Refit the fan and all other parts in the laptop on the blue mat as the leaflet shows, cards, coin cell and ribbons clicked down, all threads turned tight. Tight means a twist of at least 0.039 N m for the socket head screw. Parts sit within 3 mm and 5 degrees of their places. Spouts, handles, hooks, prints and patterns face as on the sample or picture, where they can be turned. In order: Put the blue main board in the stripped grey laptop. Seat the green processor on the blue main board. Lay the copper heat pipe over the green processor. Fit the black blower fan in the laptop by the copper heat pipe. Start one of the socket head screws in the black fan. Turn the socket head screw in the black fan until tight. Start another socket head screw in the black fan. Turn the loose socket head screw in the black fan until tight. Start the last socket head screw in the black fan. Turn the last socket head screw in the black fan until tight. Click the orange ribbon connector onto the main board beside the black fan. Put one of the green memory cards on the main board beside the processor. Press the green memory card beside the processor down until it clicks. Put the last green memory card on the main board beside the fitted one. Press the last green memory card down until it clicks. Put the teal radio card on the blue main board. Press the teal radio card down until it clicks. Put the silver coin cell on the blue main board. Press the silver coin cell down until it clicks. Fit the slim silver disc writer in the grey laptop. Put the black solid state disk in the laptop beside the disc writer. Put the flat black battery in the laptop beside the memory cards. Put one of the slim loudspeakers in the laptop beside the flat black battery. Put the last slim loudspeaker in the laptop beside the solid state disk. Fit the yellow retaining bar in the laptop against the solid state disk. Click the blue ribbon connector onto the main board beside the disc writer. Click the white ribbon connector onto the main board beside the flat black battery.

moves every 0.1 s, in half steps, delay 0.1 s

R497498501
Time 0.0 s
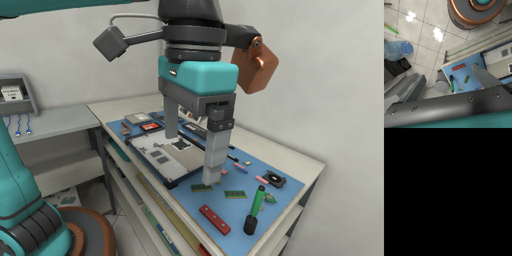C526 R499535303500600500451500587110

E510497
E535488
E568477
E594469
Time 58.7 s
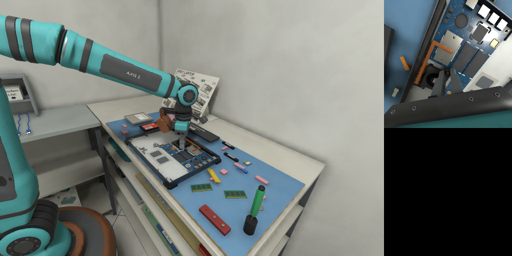C526 R494598409500600500496500400013

R498498500498500500487
R500498500498562500500
R500498500500602500500
R500498500500622500500
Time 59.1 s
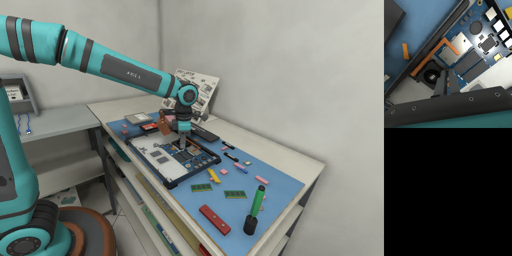C526 R494598409500600500507500400006

R500498500500626500500
R499498498500626500500
R499498498502626499500
R499498499501626499500
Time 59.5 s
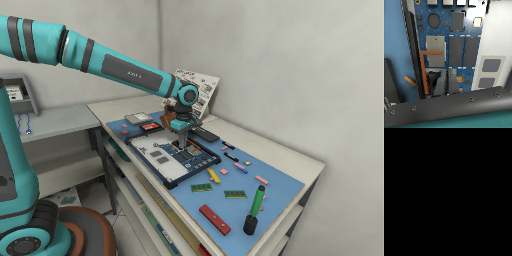C526 R494598409499600500426499432005

R498498499501626498500
R498498499500624500500
R498498500500624500500
R498498498500624500500
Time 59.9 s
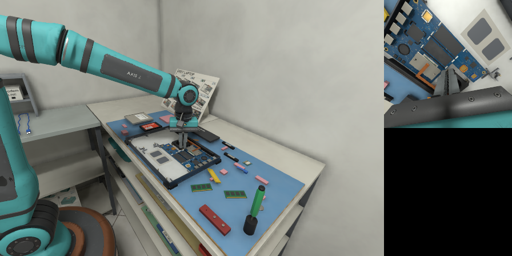C526 R494598409500600500400500497005

R498498498500626498500
R499498498499626498500
R499498498500624500500
R499498499500624500500
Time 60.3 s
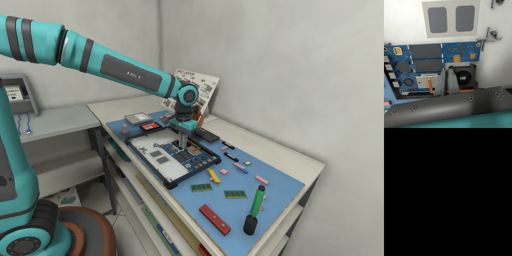C526 R494598409500600500437500578005

R498498499499624502500
R498498499497624501500
R498498500498624500500
R498498500500624500500
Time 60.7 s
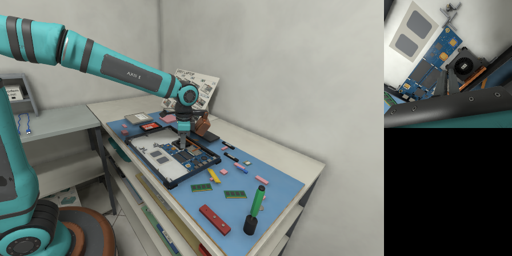C526 R494598409500600500503500600005

R498498499500626500500
R497498499500626500500
R497498500500624500500
R499498499500624500500
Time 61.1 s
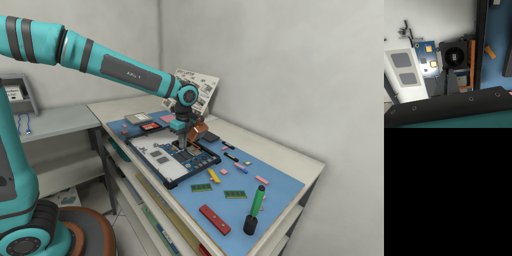C526 R494598409500600500581500558005

R498498499499624502500
R498498499499624502500
R498498500500624500500
R498496500500626500500
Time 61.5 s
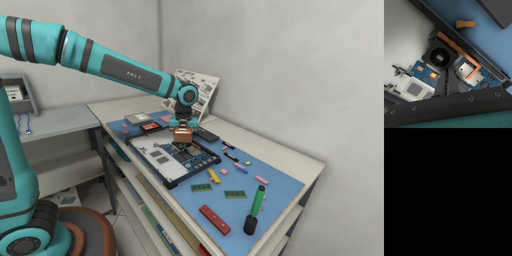C526 R494598409500600500600500492005

R498496501500622500500
R498496501500588500500
R500496500500544500500
hold
